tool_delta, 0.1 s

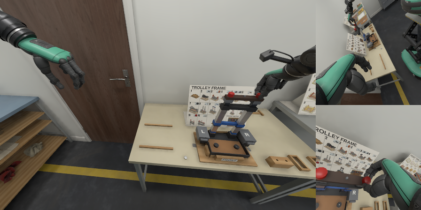R 450 254 392, -1 100 1, 45 0 89, 16, tips 15 32 124, 24 63 125, 6 63 125, -10 42 56, -22 42 51. L -300 164 319, 0 100 0, -100 0 -8, 38, tips 15 -20 125, 24 -73 125, 7 -74 126, -10 -40 66, -21 -39 60. Base. Head 5 35. Camera 1375, 0 62 78, 100 1 0

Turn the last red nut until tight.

R500500499500500500500t500499500i500501500m500501501r499500500l501499501 L500500500t500501500r500500499l500500500 B500500500
